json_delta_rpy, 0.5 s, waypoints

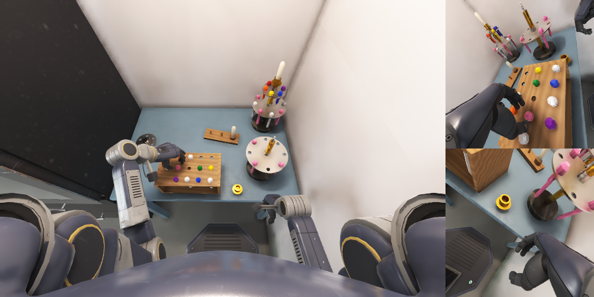R 213 -190 63, -42 1 -91, 91 0 -42, 41, tips 15 19 124, 24 75 126, 7 74 125, -10 40 66, -22 39 60. L 400 197 160, 1 0 -100, -65 76 -1, 30, tips 15 -24 125, 24 -69 126, 7 -69 126, -10 -40 66, -22 -39 60. Base. Head 0 59. Camera 99 0 785, 52 0 -86, 0 -100 0

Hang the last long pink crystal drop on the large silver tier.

{"right": {"position": {"x": 0.0, "y": 0.1, "z": 0.0}, "thumb": {"thumb_x": 0.0, "thumb_y": -0.5, "thumb_z": 0.0}, "middle": {"middle_x": 0.0, "middle_y": -0.2, "middle_z": -0.1}, "ring": {"ring_x": 0.0, "ring_y": 0.1, "ring_z": -0.5}, "little": {"little_x": 0.6, "little_y": 0.1, "little_z": -0.6}}, "left": {"position": {"x": -2.1, "y": -0.6, "z": -25.9}, "rotation": {"roll": 0.0, "pitch": 0.2, "yaw": 3.8}, "thumb": {"thumb_x": -0.1, "thumb_y": -0.1, "thumb_z": 0.0}, "index": {"index_x": 0.0, "index_y": -0.9, "index_z": 0.0}, "ring": {"ring_x": 0.0, "ring_y": -0.1, "ring_z": 0.0}, "little": {"little_x": 0.2, "little_y": 0.0, "little_z": 0.1}}}
